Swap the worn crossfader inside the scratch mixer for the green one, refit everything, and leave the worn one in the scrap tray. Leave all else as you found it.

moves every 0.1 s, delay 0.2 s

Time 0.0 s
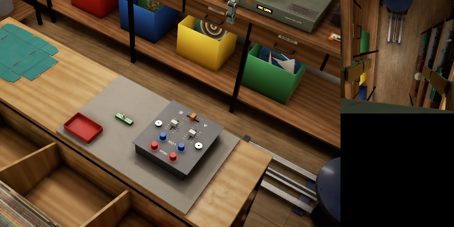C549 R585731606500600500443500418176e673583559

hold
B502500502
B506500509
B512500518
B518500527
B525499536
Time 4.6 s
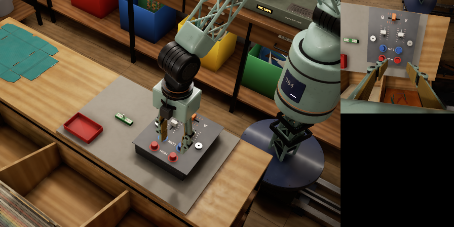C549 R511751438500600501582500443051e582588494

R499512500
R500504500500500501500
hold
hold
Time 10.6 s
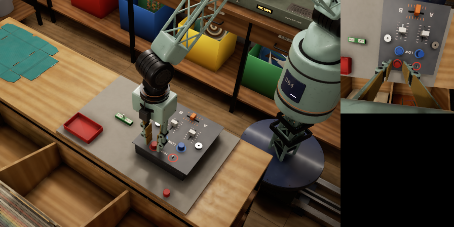C549 R495761449500600500582500443040e568598498

hold
R500500500500500500460
hold
hold
hold
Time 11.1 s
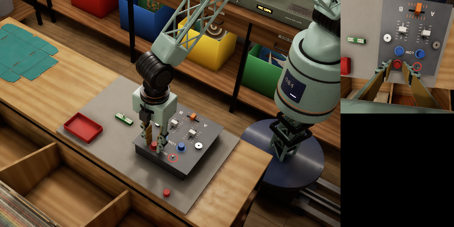C549 R495762449500600500582500443040e568598498

hold
hold
R500498500
R500488500
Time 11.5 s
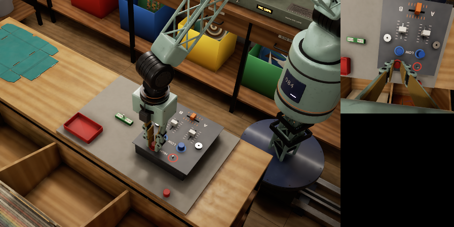C549 R495762449500600500582500443023e568598498

R496478498
R481477489
R465490478
R456502473
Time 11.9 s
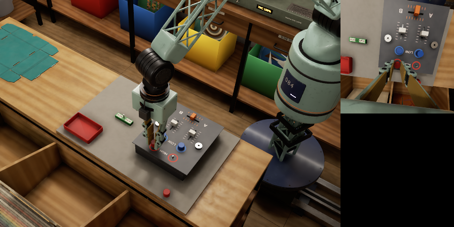C549 R492754447499600500582501443023e569596498

R456510473
R464526478
R474540484
R486545491
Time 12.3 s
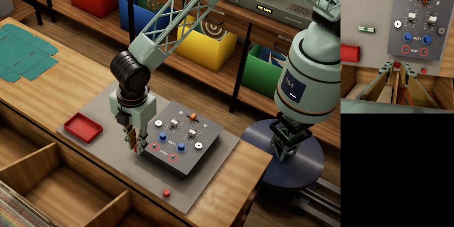C549 R476756438502600501582499443023e557614492

R495540497
R500529500
R501517500
R501507500
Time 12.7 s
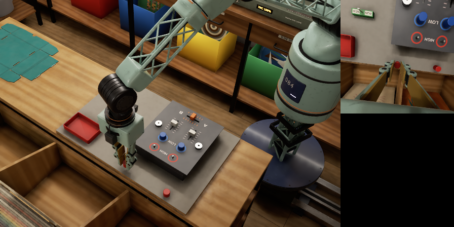C549 R470774435501600501582500443023e552624488

hold
hold
hold
R499501500500500500513
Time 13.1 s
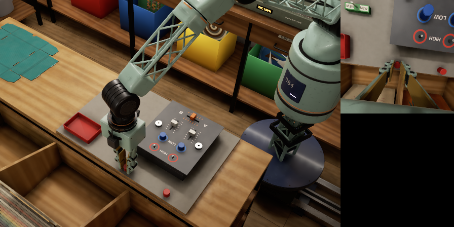C549 R471777435500600500582500443023e552625488

hold
R500501500
hold
R500492500
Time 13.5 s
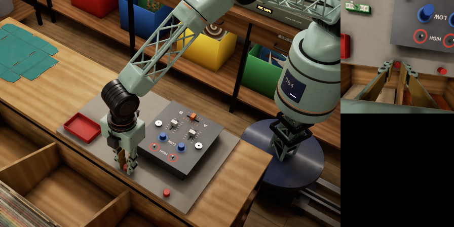C549 R471777435500600500582500443036e552625488

R500479500
R503465502
R508457506
R516458513500500499504
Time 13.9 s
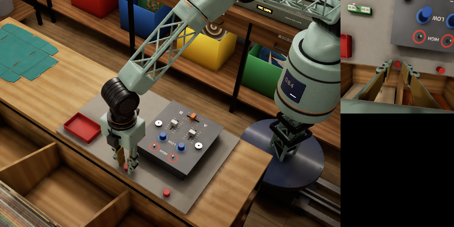C549 R471769435499600500582500443036e554620490

R527466522
R534479528
R539491532
R540498533
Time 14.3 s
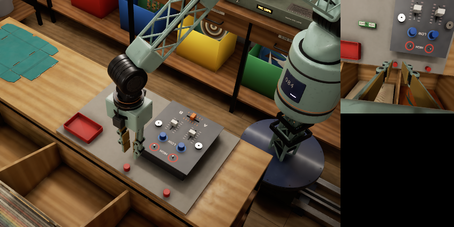C549 R479755442499600499582500443039e564602497

R541500533
R535501528
R526505521
R514507512
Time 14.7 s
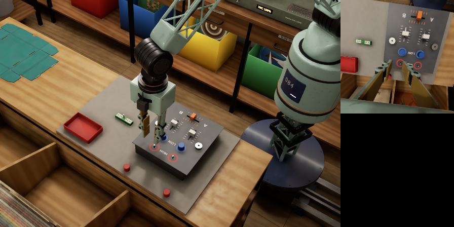C549 R497754455498600499582501443040e573589504

R506504505
hold
hold
hold
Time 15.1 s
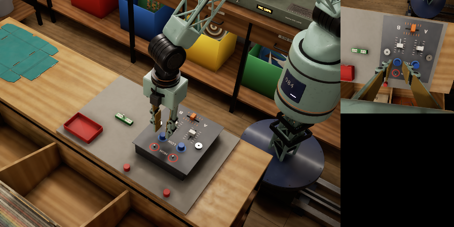C549 R502755460500600499582500443040e574588505

R499507500
R499513500
R499516500
R501512500
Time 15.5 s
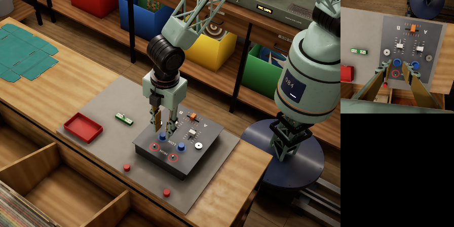C549 R502758460500600500582500443040e572590504

R501507500
hold
hold
R500500500500500500460
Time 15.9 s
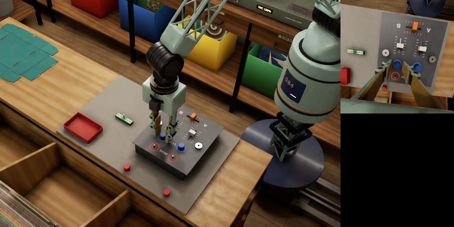C549 R502762460500600500582500443040e571592503

hold
hold
hold
hold
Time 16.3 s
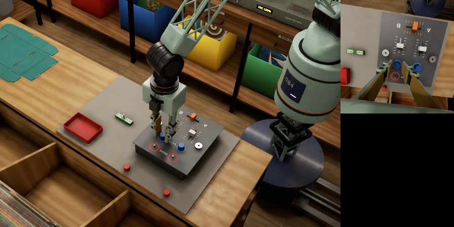C549 R502762460500600500582500443023e571592503

hold
R500498500
R499488499
R498478496
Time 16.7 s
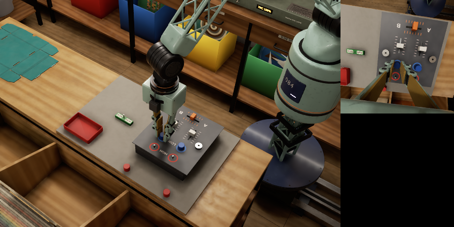C549 R502762460500600500582500443023e571592503

R490479482
R481489467
R475497457
R474500454
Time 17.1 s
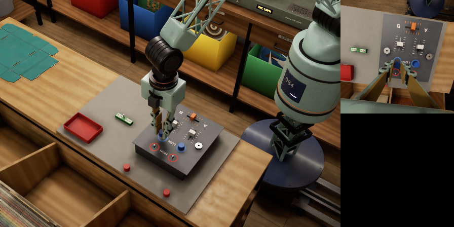C549 R499754455500600500582500443023e572592501

R474506454
R475514456
R479528464
R485539474
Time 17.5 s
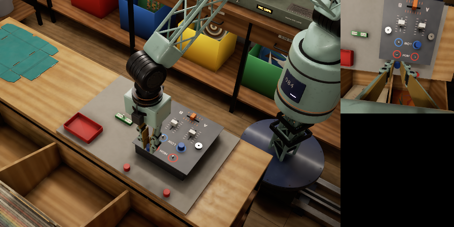C549 R487756434502600502582499443023e565606490

R492543485
R497538494
R499526499
R500516500
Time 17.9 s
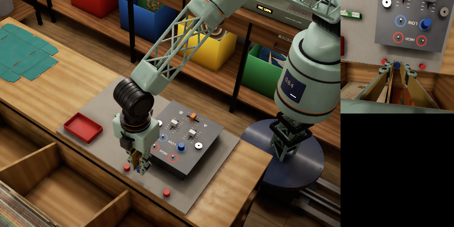C549 R482773427501600501582499443023e559620483

hold
hold
hold
R500501500
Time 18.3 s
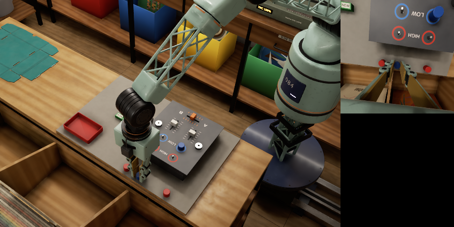C549 R482777427500600500582500443023e558621483

hold
hold
R500500500500500500513
hold
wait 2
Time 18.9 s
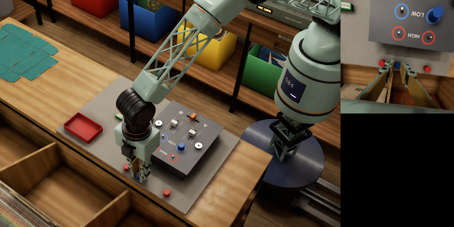C549 R483777427500600500582500443033e558621483

R500493499
R500479500
R504464502
R510455506
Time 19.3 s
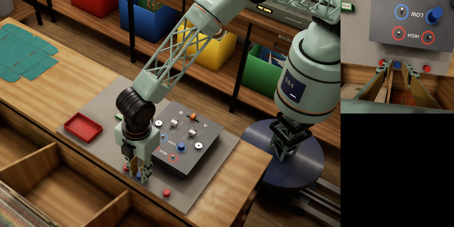C549 R483771427500600500582500443036e559619484

R519458512500500500504
R531467520
R540481525
R544492527
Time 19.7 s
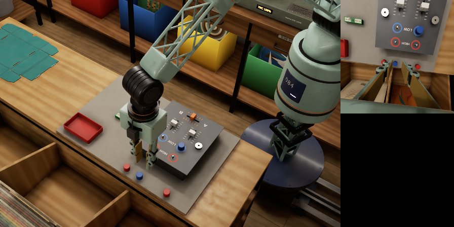C549 R493755433499600499582500443040e569603490

R545498529
R546500529
R540502525
R529505518
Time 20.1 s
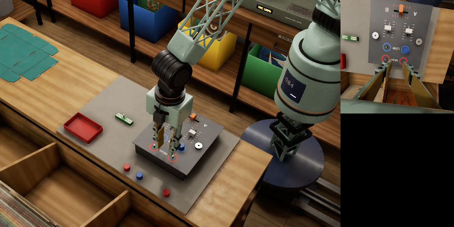C549 R510754443498600499582501443040e580588497

R517507511
hold
hold
R499501500
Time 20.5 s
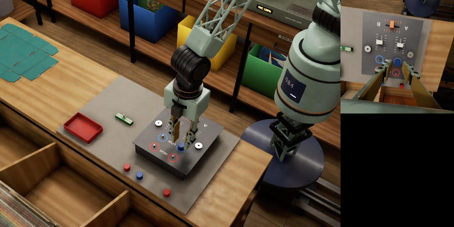C549 R519755448499600499582500443040e583584498

hold
hold
R500507500
R500513500
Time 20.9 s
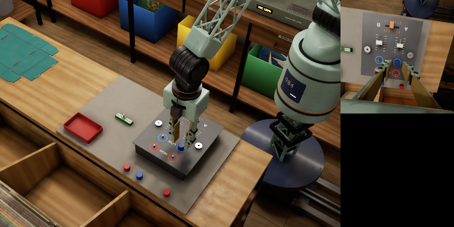C549 R519755448500600500582500443040e583585498

R500516500
R501512501
R500507500
hold
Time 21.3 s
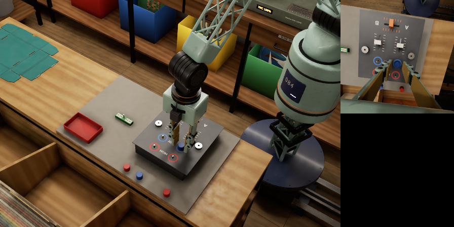C549 R519761448500600500582500443040e580588496

R500500500
R500500500500500500460
R500500500
hold
hold
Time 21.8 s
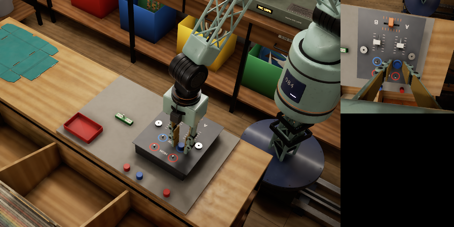C549 R519762448500600500582500443039e580588496

hold
hold
R500498500
R500488500
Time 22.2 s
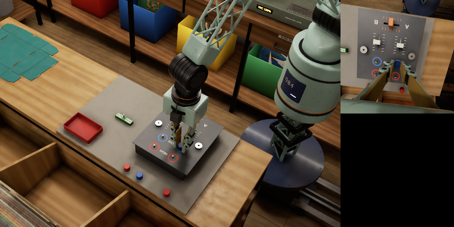C549 R519762448500600500582500443023e580588496

R497478497
R488478484
R476490469
R469498460
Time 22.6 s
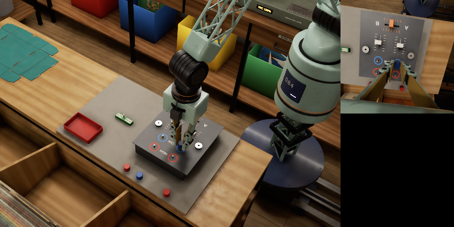C549 R517755446500600499582500443023e582586497

R468501459
R468507458
R469514460
R474528467
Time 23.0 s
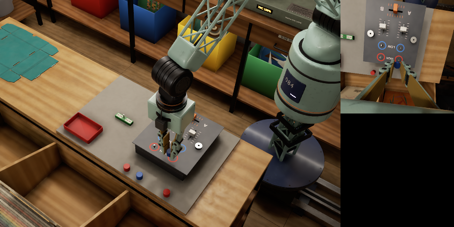C549 R505754431502600501582499443023e574599488

R481540476
R490543486
R496538494
R500526499
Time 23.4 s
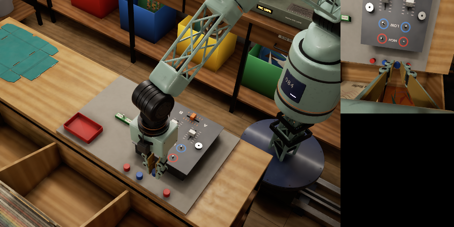C549 R495767419502600502582499443023e566615479

R500517500
hold
R500502500
hold
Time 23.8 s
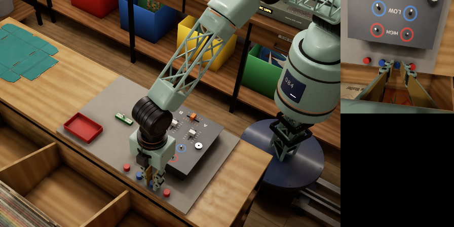C549 R494777418500600500582500443023e565618478

hold
R500501500500500500513
hold
hold
hold
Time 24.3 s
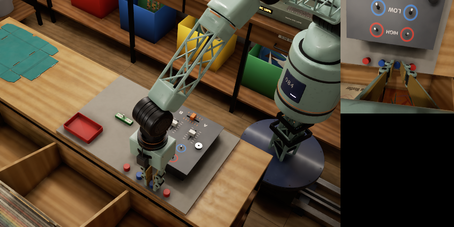C549 R494777418500600500582500443025e565618478

hold
hold
R500497500
R500485500
R501470501
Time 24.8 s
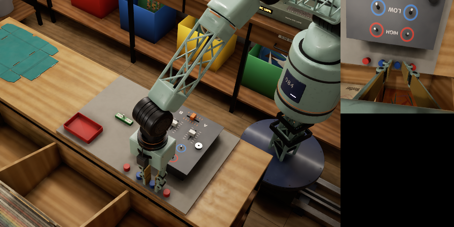C549 R494776418500600500582500443036e565618478

R505456507
R511453514501500500504
R519461526
R527475536
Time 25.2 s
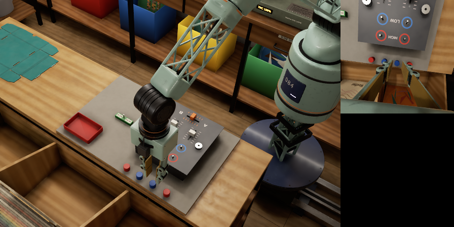C549 R497760421499600500582500443036e571606483

R532488543
R533496545
R533500546501500498500
R534501546
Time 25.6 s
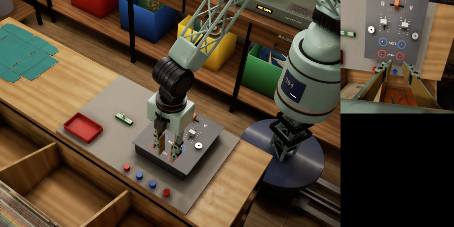C549 R510753438498600499582501443040e580590494

R534500545
R532501543
R525504535
R518506524
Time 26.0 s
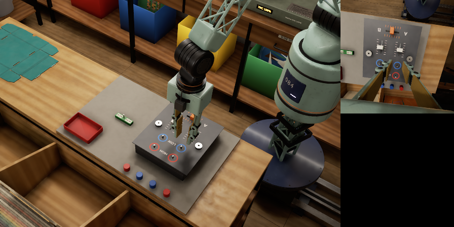C549 R524753457498600498582500443040e587579504

R509505512
hold
hold
hold
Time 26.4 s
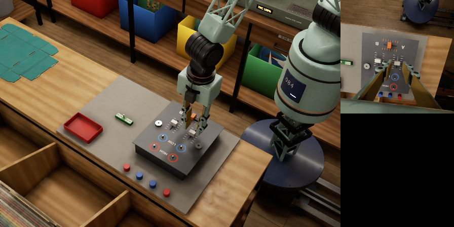C549 R529755463500600499582500443040e588577507

R500507500
R500513500
R500515499
R500511500
